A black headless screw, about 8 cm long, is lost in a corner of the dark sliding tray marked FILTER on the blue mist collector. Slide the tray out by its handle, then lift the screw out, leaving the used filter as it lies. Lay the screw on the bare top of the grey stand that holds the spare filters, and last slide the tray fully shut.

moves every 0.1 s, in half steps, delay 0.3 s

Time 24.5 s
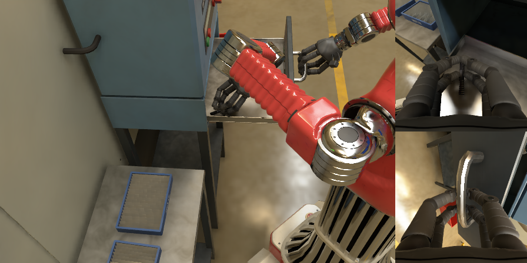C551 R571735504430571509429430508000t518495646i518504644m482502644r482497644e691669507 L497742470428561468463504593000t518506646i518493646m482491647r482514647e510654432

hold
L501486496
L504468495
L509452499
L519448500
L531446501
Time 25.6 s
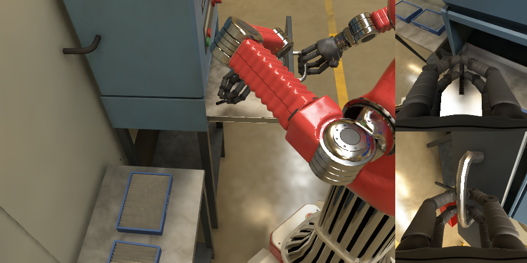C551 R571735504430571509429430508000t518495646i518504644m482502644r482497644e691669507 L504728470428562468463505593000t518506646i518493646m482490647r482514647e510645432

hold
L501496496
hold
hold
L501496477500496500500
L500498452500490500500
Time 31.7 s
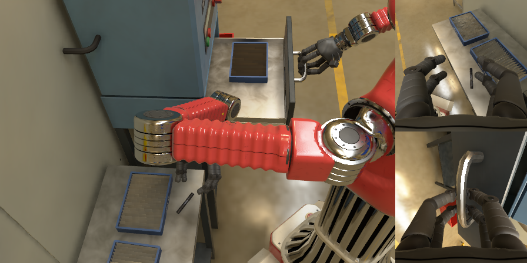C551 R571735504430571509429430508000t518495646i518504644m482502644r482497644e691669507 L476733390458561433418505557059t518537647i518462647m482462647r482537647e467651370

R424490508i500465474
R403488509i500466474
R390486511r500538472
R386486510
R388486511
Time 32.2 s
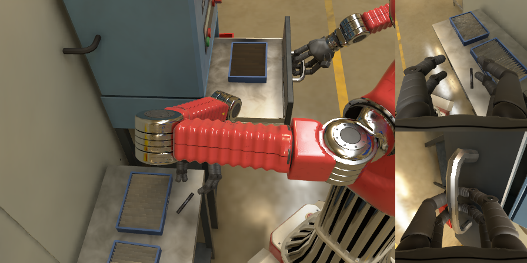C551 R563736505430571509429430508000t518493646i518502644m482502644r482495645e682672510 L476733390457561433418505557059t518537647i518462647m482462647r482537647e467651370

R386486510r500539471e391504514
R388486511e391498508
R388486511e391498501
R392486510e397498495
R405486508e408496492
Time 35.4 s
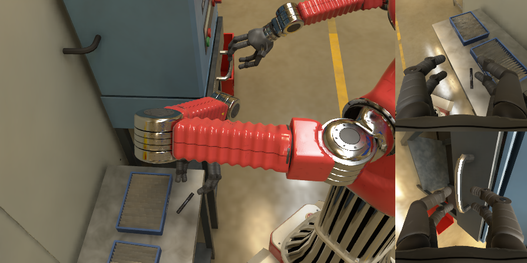C551 R516724511430571509430429508037t518473646i518526647m482529647r482474647e638672516 L476733390458561433418505557059t518537647i518462647m482462647r482537647e467650371

R526470496
R513484498
R504492499i500501500
hold
hold
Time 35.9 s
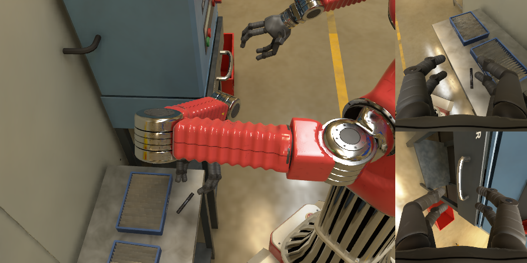C551 R528712509430571509430429508058t518463646i518537647m482537647r482463647e650665518 L476733390457561433418505557059t518537647i518462647m482462647r482537647e467650371

hold
hold
hold
hold
hold
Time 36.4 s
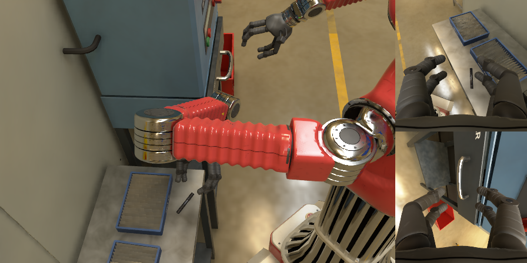C551 R528711509430571509429430508059t518462646i518538647m482537647r482463647e650664518 L476733390457561433418505557059t518537647i518462647m482462647r482537647e467650370

hold
hold
hold
hold
hold
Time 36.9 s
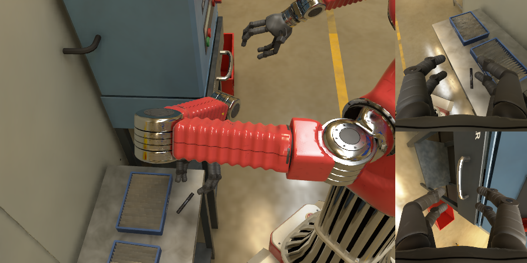C551 R528711509430571509429430508059t518462646i518538647m482537647r482463647e650664518 L476733390457561433418505557059t518537647i518462647m482462647r482537647e467650370

done
